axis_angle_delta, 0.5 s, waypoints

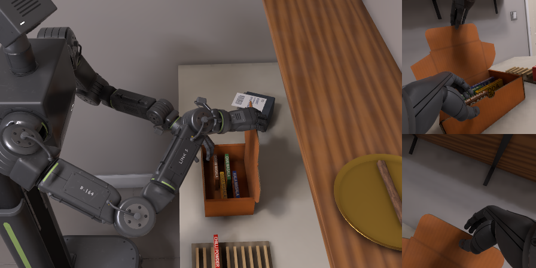R 642 28 296, 45 40 -80, 86 4 50, 22, tips 13 22 105, 18 57 106, 3 56 105, -11 57 102, -23 59 92. L 494 80 91, 28 -53 -80, -92 8 -37, 26, tips 13 -20 105, 18 -59 105, 3 -58 105, -10 -59 102, -23 -61 92. Base. Camera 499 -944 1230, -1 71 -71, 100 0 -1

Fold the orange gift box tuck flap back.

right position: 0.3 0.0 -2.6; rotation: 0.76 -0.15 0.63 0.3; thumb: 0.0 0.0 0.0; index: 0.0 0.0 0.0; middle: 0.0 0.0 0.0; ring: 0.0 0.0 0.0; little: 0.0 0.0 0.0
left position: 0.0 0.0 -2.3; rotation: 0.09 0.28 0.96 0.2; gripper: 2.6; thumb: 0.0 0.0 0.0; index: 0.0 0.0 0.0; middle: 0.0 0.1 0.0; ring: 0.0 0.1 0.0; little: 0.0 0.0 0.0
base: 0.0 0.0 0.0
